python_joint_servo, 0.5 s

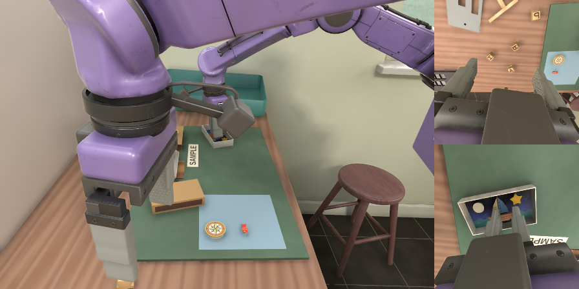R joints 117 1 -11 63 32 -72 156, 607 -310 37, -10 3 -100, -51 85 7, 20. L joints 145 16 14 76 3 -86 34, 580 280 231, 0 0 -100, 0 -100 0, 94. Torso joints 688. Base. Camera 473 488 466, 14 -85 -51, -98 -18 5
right.servo_j([2.050, 0.020, -0.192, 1.099, 0.551, -1.254, 2.722])
right.gripper.move(0.020)
left.servo_j([2.526, 0.288, 0.240, 1.327, 0.047, -1.502, 0.597])
left.gripper.move(0.094)
torso.move(0.688)
base.move(0.000, 0.000, 0.000)

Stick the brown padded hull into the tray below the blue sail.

right.servo_j([1.984, 0.039, -0.172, 1.005, 0.583, -1.404, 2.791])
left.servo_j([2.523, 0.287, 0.241, 1.323, 0.048, -1.503, 0.597])
